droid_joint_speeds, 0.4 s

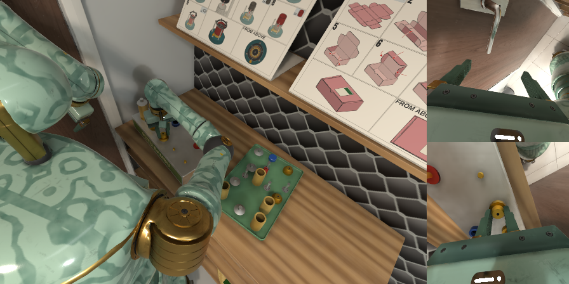R joints 75 3 -69 82 112 -133 -108, 484 26 105, -1 0 -100, -74 68 0, 26. L joints 158 20 -131 138 155 -108 103, 309 251 283, 2 67 -74, -25 -71 -65, 110. Torso joints 292. Base. Camera -32 -308 772, 63 15 -76, 32 -94 8

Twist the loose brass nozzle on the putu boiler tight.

[0.22, 0.07, -0.31, 0.01, 0.05, 0.38, 1.87, 0.85, 0.00, 0.00, 0.00, 0.00, 0.00, 0.00, 0.00, 0.00, -0.001, 0.000, 0.000, 0.000]
